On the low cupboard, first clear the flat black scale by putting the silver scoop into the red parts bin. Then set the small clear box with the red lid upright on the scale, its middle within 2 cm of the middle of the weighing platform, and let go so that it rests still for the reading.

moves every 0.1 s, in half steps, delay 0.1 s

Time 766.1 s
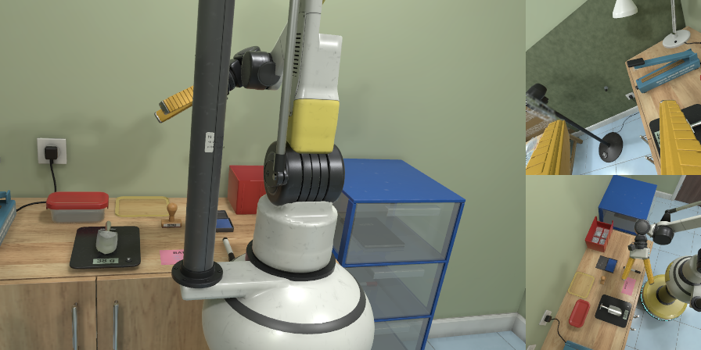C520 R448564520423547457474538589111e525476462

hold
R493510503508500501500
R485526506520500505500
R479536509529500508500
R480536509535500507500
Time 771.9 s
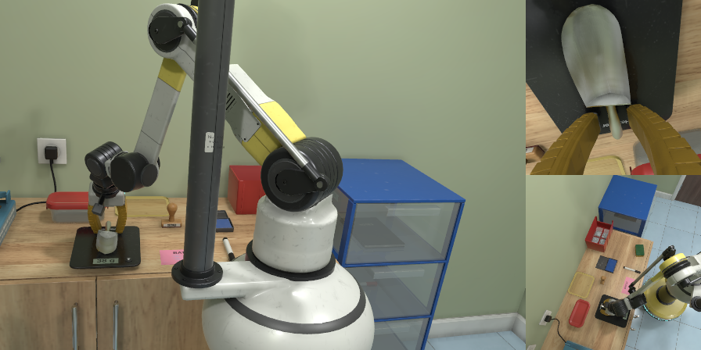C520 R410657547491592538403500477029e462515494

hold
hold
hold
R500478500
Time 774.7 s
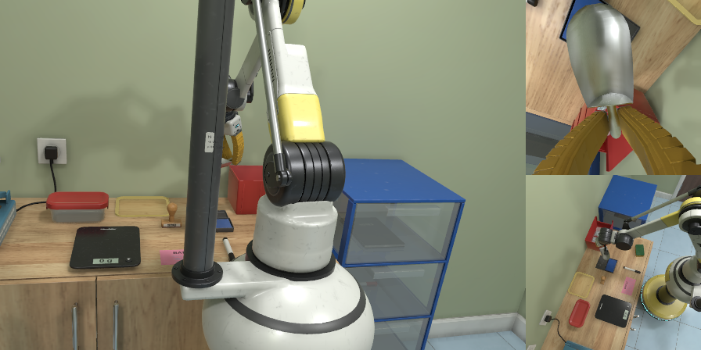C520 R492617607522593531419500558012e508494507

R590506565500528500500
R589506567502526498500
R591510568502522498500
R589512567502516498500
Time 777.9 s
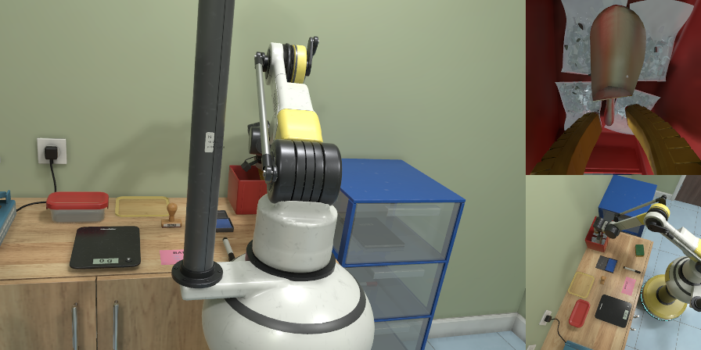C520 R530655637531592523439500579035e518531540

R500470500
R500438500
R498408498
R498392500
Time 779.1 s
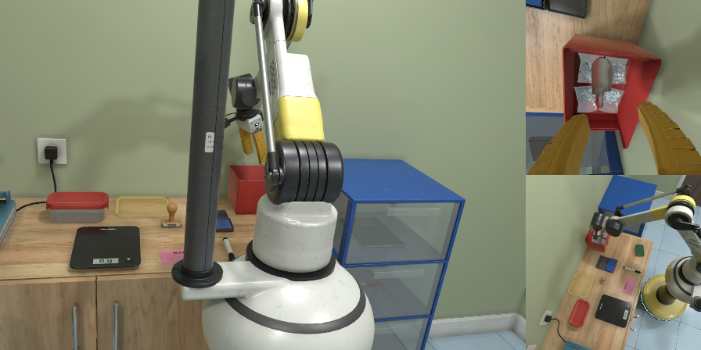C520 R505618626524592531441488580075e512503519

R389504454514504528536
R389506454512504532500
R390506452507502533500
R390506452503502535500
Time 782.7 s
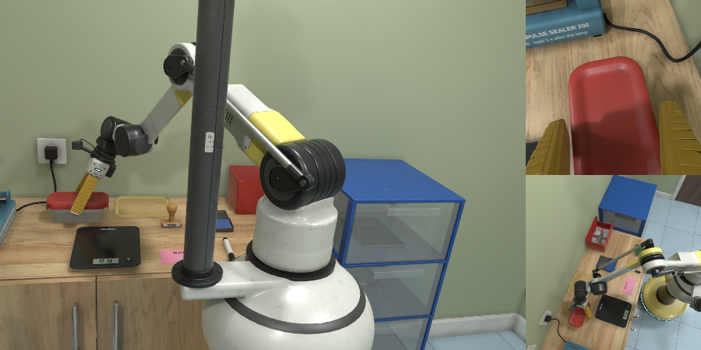C520 R378652573456589489475500597111e467535517

R500500500500500500484
R500500500
hold
hold
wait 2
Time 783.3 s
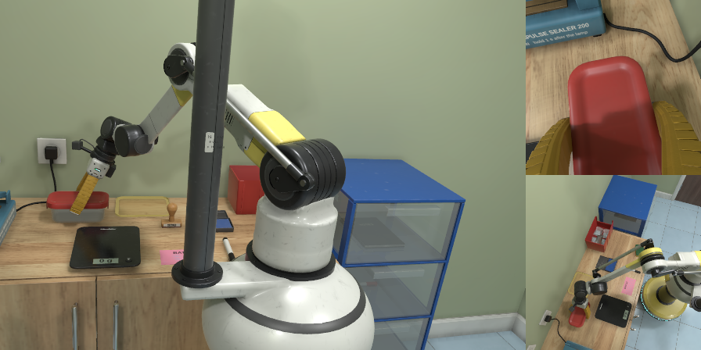C520 R378653573456589489474500597095e467535517

R500498500500500500494
hold
hold
hold
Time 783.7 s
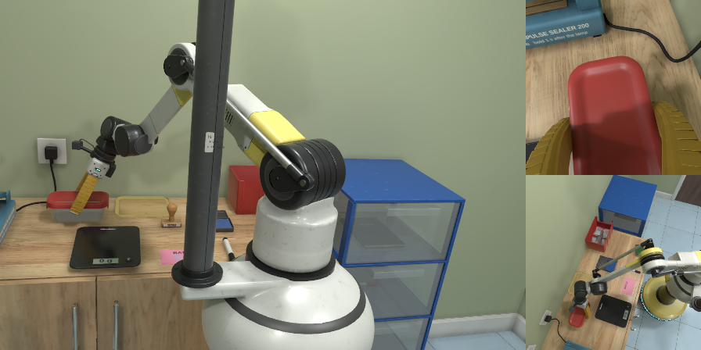C520 R378652573456589489474500597094e467535517

R500482500
R503464496
R514446486
R527440469
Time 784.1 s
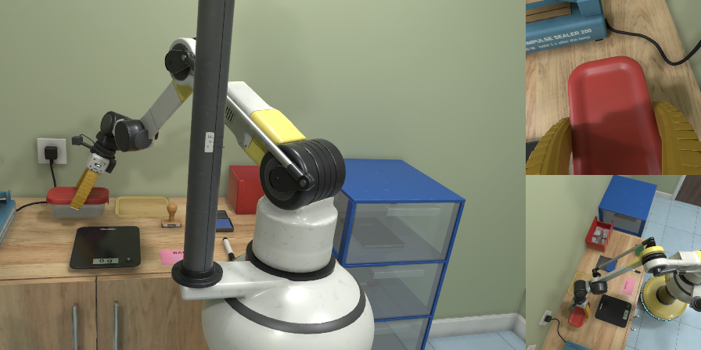C520 R379648572457589489474500597094e468532516

R546446448
R561462428
R568480419498500500500
R571494415
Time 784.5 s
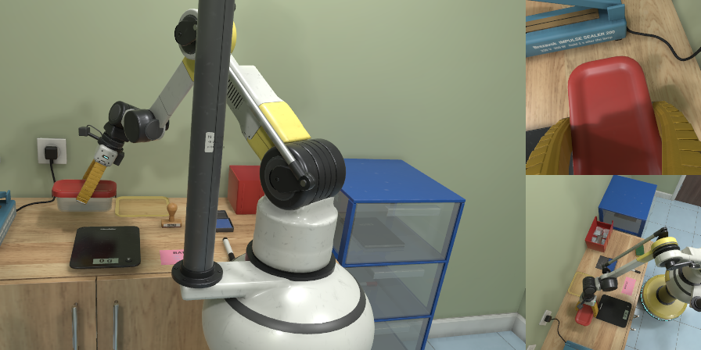C520 R389638561456589490475499597094e473517510

R571502415
R570506417
R566510422498500498500
R554516435
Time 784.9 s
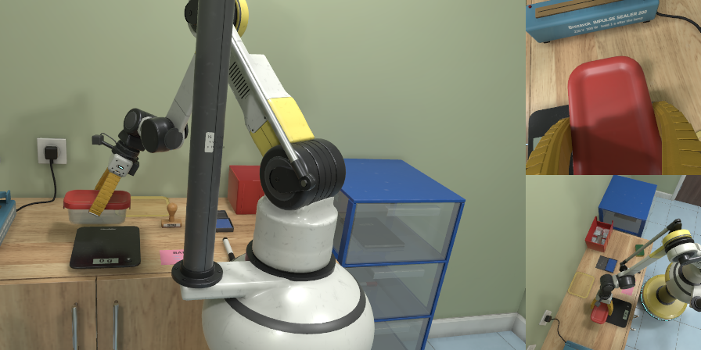C520 R403638543456589490475499597094e479506503

R541520451
R529518466
R515512480
hold
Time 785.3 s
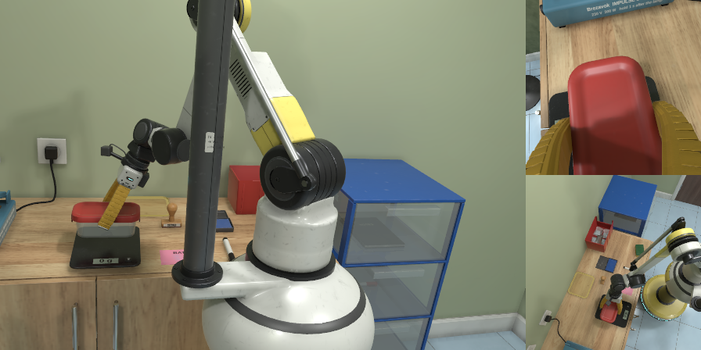C520 R411642534456589489475500597094e480503501

hold
hold
R500516500
R500532500
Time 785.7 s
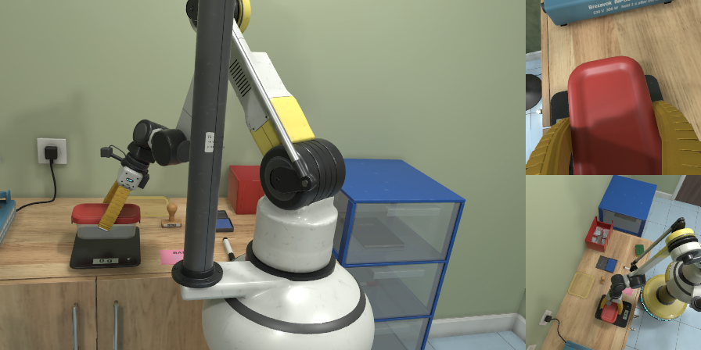C520 R411642533456589489475500597094e480504501

R500536502
R500526500
R500514500
R500504500
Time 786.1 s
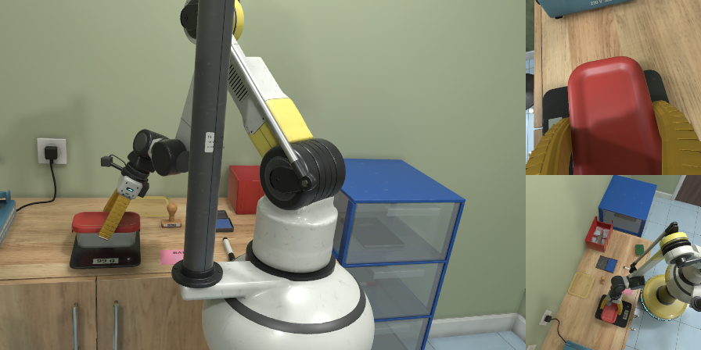C520 R411649533456589489475500597094e477508504

hold
hold
R500504500500500500512
hold
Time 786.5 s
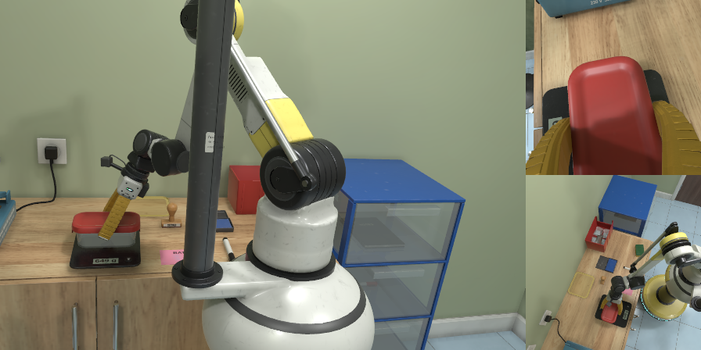C520 R411649533456589489475500597094e477508504

hold
hold
hold
hold
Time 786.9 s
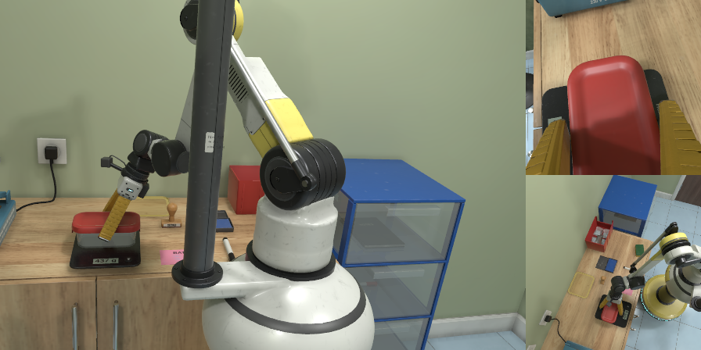C520 R411649533456589489475500597111e476509504

R506488501
R516468504
R527442508
R535424509
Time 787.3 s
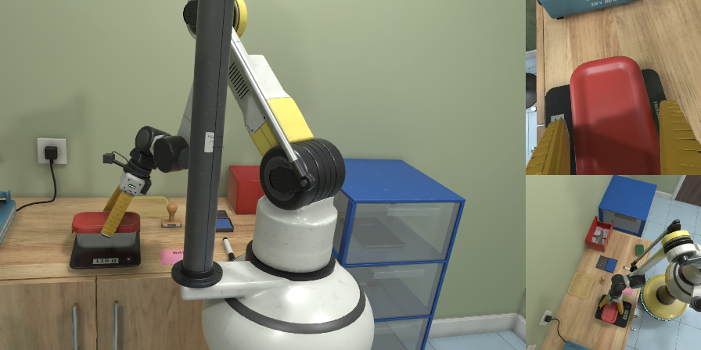C520 R413645534456589489475500597111e478506504

R539414510
R537410509
R531420508
R525436506
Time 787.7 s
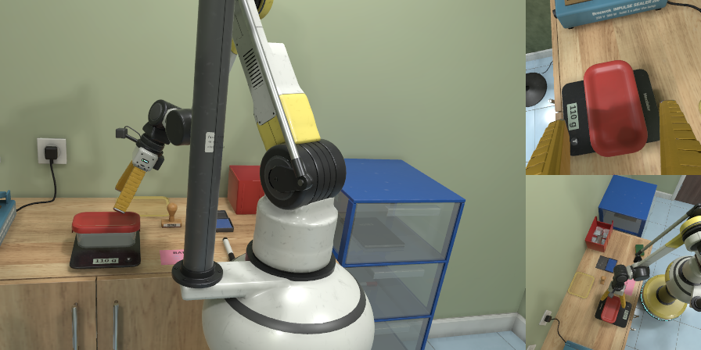C520 R421627536457589489475500597111e490494496

R518456505
R508480503
hold
hold
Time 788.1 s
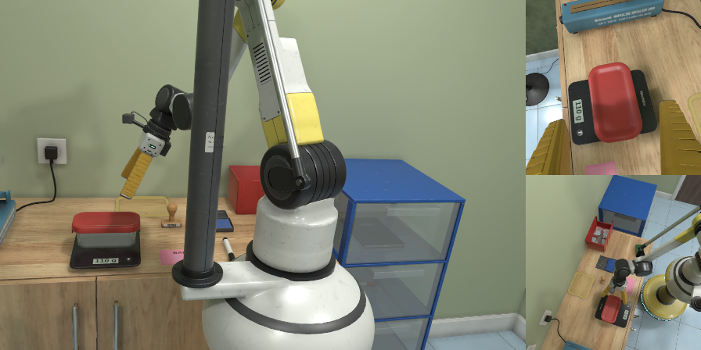C520 R424620537456589489475500597111e497488490

hold
hold
R500500500
hold
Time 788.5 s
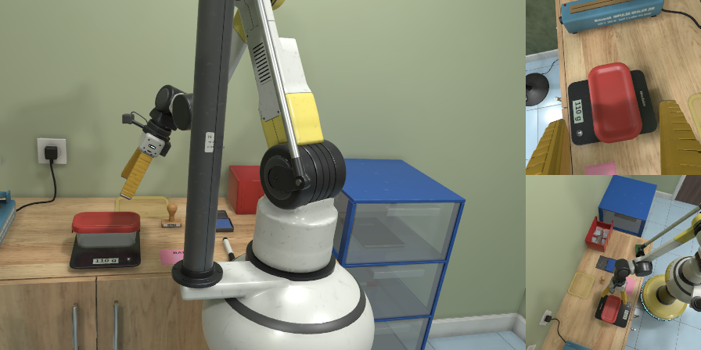C520 R424620537456589489475500597111e497488490

hold
hold
hold
hold
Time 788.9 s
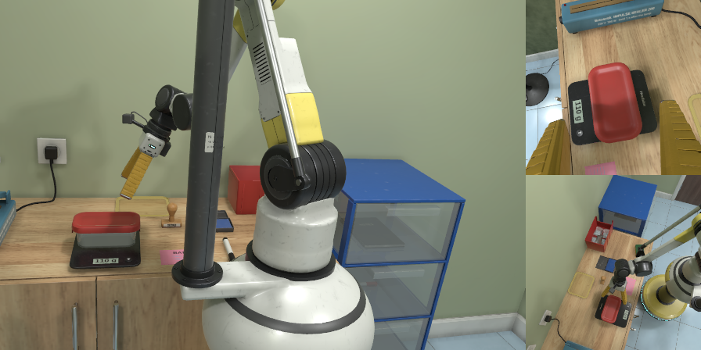C520 R424620537456589489475500597111e497488490

done
